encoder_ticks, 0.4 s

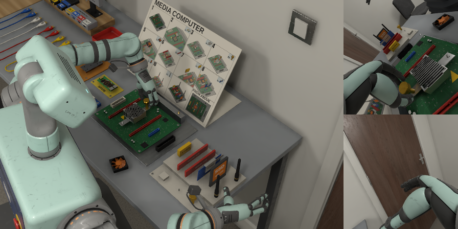R joints 1 14 -12 144 11 -72 111, 439 -176 257, 72 60 -34, 67 -73 11, 81, tips 13 -10 103, 18 89 104, 3 90 105. L joints 29 64 -26 71 131 -88 -56, 457 414 61, 0 1 -100, -24 97 1, 33, tips 13 -17 104, 18 -62 105, 4 -62 105. Torso joints 289. Base. Camera -85 -733 1306, 34 61 -72, 88 -48 1
2056,2202,1913,3683,2172,1228,3313,81,13,-10,103,18,89,104,3,90,105,2379,2773,1747,2857,3539,1048,1409,33,13,-17,104,18,-62,105,4,-62,105,289,0,0,2048

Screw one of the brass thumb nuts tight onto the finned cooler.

2057,2201,1913,3681,2172,1227,3313,81,13,-10,103,18,89,104,3,90,105,2323,2796,1771,2923,3480,1178,1489,18,13,-24,104,18,-55,105,3,-54,105,289,0,0,2048
